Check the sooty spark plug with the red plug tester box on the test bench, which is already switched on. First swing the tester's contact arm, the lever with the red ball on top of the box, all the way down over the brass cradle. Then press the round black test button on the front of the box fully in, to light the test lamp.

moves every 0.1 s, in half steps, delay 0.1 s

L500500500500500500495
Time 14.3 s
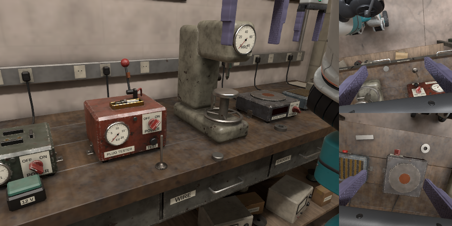C521 R650518527500600500413500451128e656477457 L543512383500600500412500452128e542472313

L488502511503500500500e488504504
L470504527508500504486e469512513
L449508542512500506500e463514517
L433510557516500508488e467510519
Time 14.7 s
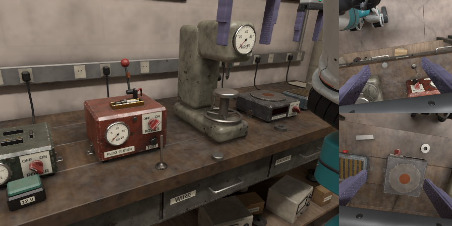C521 R650518527500600500413500451128e656477457 L538512387498600504412500452114e539473314

L425510567518500511500e467510522
L422510572519500513490e456520525
L419512572521500512500e458520524
L417514573521500512491
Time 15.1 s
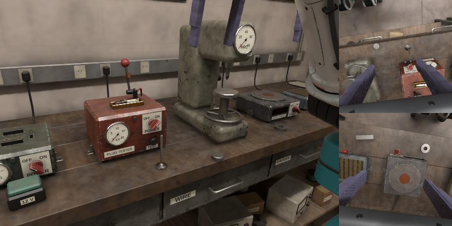C521 R650518527500600500413500451128e656477457 L522514401490598517412500452093e531476319

L420514574522498513500
L420512574522498513490
L420514574522500513500
L420516576522500513495
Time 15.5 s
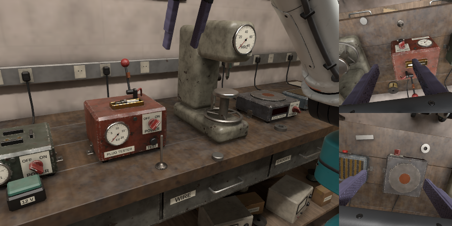C521 R650518527500600500413500451128e656476457 L504517418482593532413500452074e525479325

L421516575521500512500
L424516576521500512500
L424518576522500513500
L424520576522500513500
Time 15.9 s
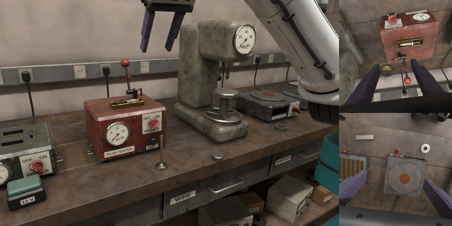C521 R650518527500600500413500451128e656476457 L485522436474584547412500452069e518482333

L427522576522500513500
L429524579522500513500
L434528576520500510500
L441532571513500508500
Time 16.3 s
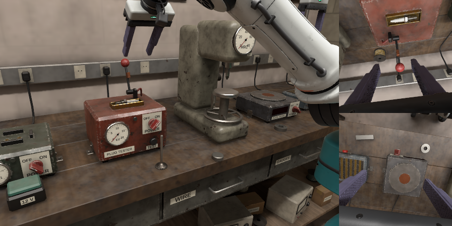C521 R650518527500600500413500451128e656476457 L472527451468575558412500452069e515485339

L453532562509500506500
L468528548
L483518527
L494506512
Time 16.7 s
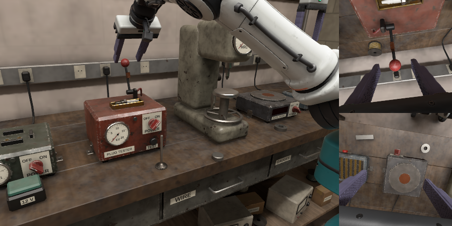C521 R650518527500600500413500451128e656476457 L463533463466571562412500452069e512488350

hold
hold
L500502503500500500478
L493512518
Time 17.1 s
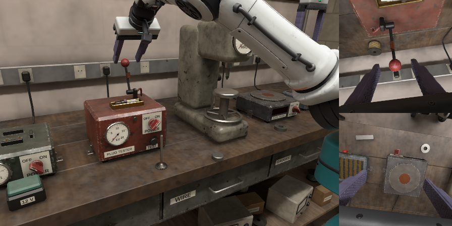C521 R650518527500600500413500451128e656476457 L462534464466571562412500452069e512488352

L487524532500500500468
L484530532e492518533
L486524525e493518525
L492512513e497508512
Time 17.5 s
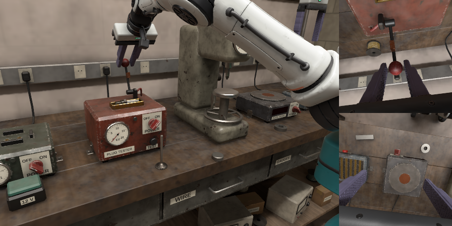C521 R650518527500600500413500451128e656477457 L459539471466571562412500452037e510491359

Le500502503
hold
L499502498500498500486
hold
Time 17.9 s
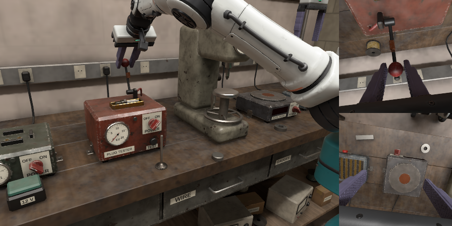C521 R650518527500600500413500451128e656477457 L459540471466571562412500452037e510491360

hold
hold
hold
hold
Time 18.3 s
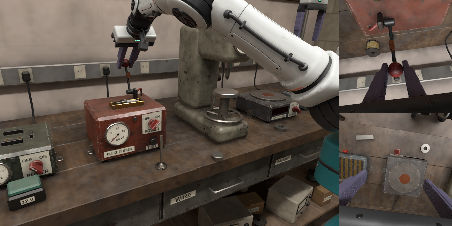C521 R650518527500600500413500451128e656477457 L459540471466571562413500451031e510491360

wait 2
L508494484500500500490
L516490468
L526492451
L533496441
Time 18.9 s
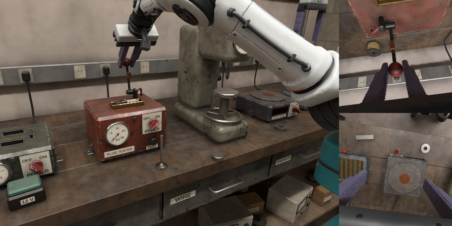C521 R650518527500600500413500451128e656477457 L462538467465570562413500451031e511490356

L537510433
L538522430
L536536434
L533548441
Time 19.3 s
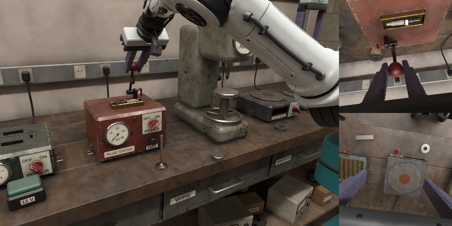C521 R650518527500600500413500451128e656477457 L470541452465570563413500451031e511490339

L529560449e491542447
L524566458
L516564471
L510556483
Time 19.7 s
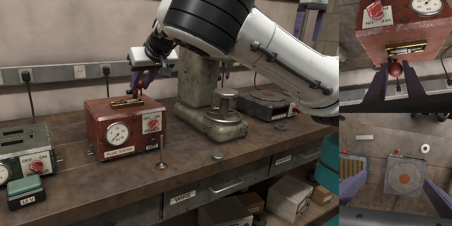C521 R650518527500600500413500451128e656477457 L475553441465570562413500451031e510499326

L506542491
L505528496
L502514499
hold
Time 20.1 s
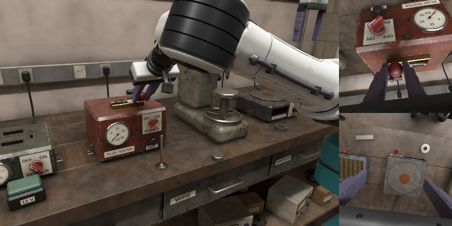C521 R650518527500600500413500451128e656477457 L476561440465570562413500451031e508504324

hold
hold
L500500500500500500500
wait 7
L500500500500500500513
hold
hold
hold
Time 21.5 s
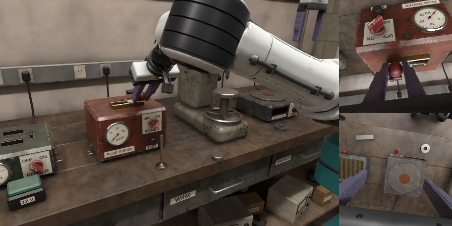C521 R650518527500600500413500451128e656477457 L476561440465570562413500451037e508504324

hold
hold
L502500496
L513502481499498498500
L525508467499494498470
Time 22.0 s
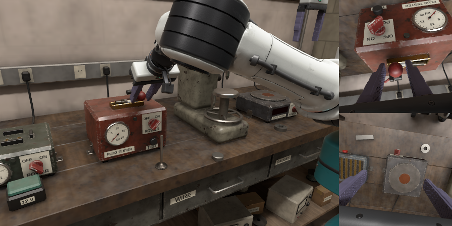C521 R650518527500600500413500451128e656477457 L477561439465570562413500451044e508504323

L538512460500484500500
L545516457500472503460
L550524460500468503460
L551534465501466502460
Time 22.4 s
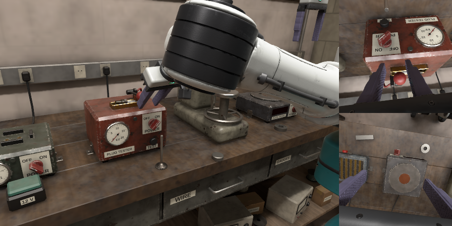C521 R650518527500600500413500451128e656477457 L484563431458570557419500441041e510507318

L549542472501466502500
L546550478501466502500
L541558488501466502500
L530566493501466502500
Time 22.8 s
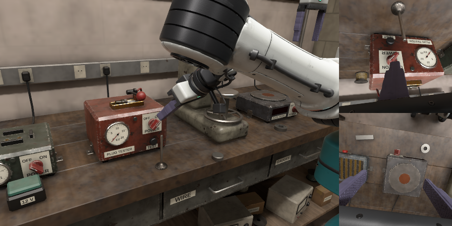C521 R650518527500600500413500451128e656477457 L495572424443569545437499422000e508501328

L514572499503466500500
L498574504503468500500
L482570506502478499500
L473560507502488499500
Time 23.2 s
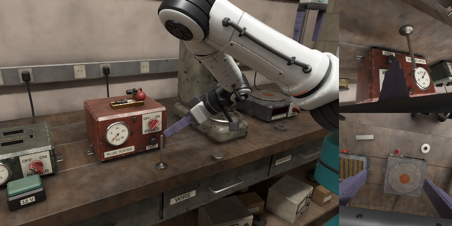C521 R650518527500600500413500451128e656477457 L499587424432567530459500409000e507497357

L475542506
L479526505500500500500
L490512503
L497504500
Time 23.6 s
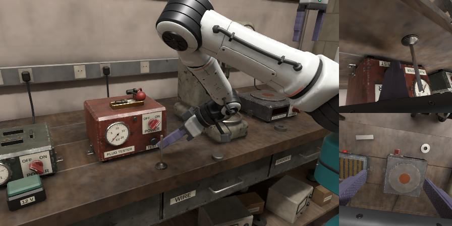C521 R650518527500600500413500451128e656477457 L493598426430567527464500407000e506502364

hold
hold
L490502507
L481504514
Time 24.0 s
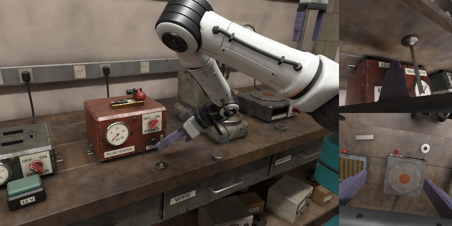C521 R650518527500600500413500451128e656477457 L493598426431567527464500407000e506502364

L482502516
L488500514
L492500513
L494500512
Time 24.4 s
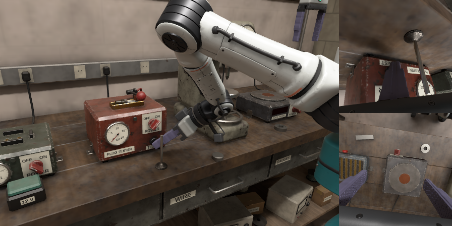C521 R650518527500600500413500451128e656477457 L489598429431567527464500407000e506502365

hold
hold
L512494499
L528486491
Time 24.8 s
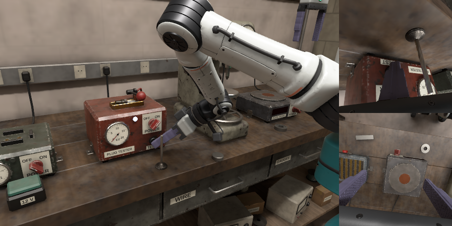C521 R650518527500600500413500451128e656477457 L489598430431567526464500407000e506502366

L545468484e504486492
L552450476e507476482
L547434476499504498500e510464460
L537420480498510497540e512460432
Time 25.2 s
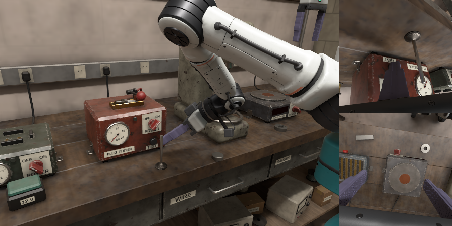C521 R650518527500600500413500451128e656477457 L499590425431567527463500407000e508496361

L527412483495516494540e511470400
L522410486494522492540
L514414489496524491540
L510422493497522492540
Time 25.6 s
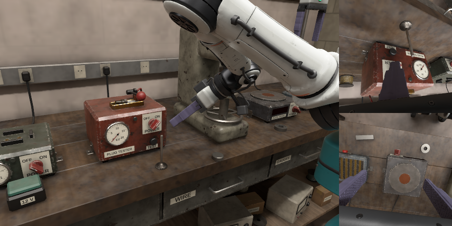C521 R650518527500600500413500451128e656477457 L504573422437570533453500412000e509492343

L505440496496518495540
L504456499496514495540
L500476500498506497540
L500492500500502500540
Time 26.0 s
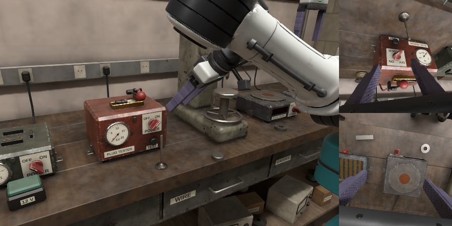C521 R650518527500600500413500451128e656477457 L506559421447574540440500420079e511497327

L500500500501500502529
hold
hold
hold
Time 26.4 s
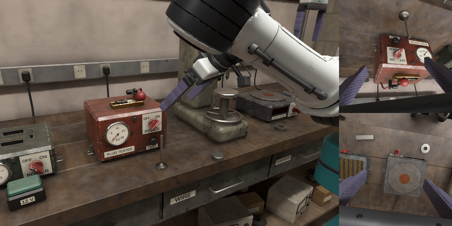C521 R650518527500600500413500451128e656477457 L506558421447574541440501420127e511497326

hold
hold
hold
hold
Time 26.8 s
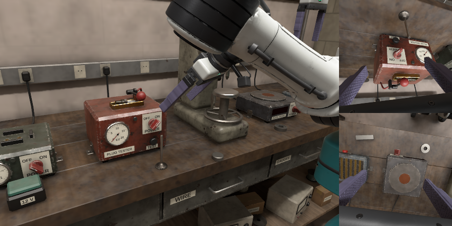C521 R650518527500600500413500451128e656477457 L506558421447574541440500420127e511497326

hold
hold
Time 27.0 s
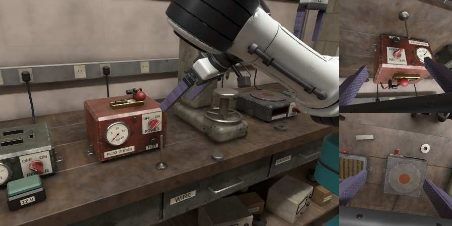C521 R650518527500600500413500451128e656477457 L506558421447574541440500420127e511497326

hold
hold
hold
hold
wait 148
done
